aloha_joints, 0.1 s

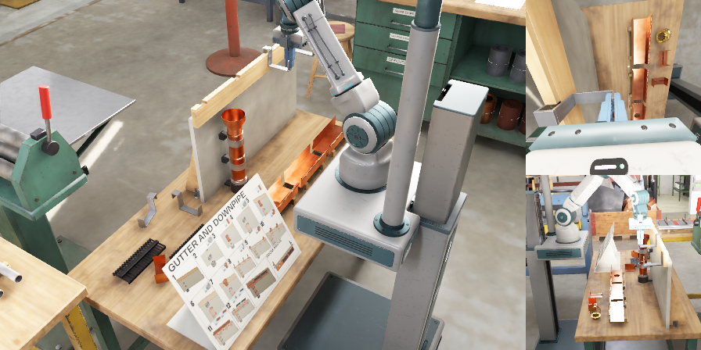R joints 11 40 -43 89 30 64 29, 495 -344 371, 0 2 -100, -100 0 0, 3. Torso joints 600. Base. Camera -311 1072 1211, 43 -64 -64, -85 -53 -4
[0.185, 0.699, -0.748, 1.547, 0.528, 1.119, 0.513, 0.03, 0.600, 0.000, 0.000, 0.000]

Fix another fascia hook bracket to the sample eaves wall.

[0.203, 0.707, -0.733, 1.543, 0.544, 1.131, 0.504, 0.00, 0.601, 0.000, 0.000, 0.000]
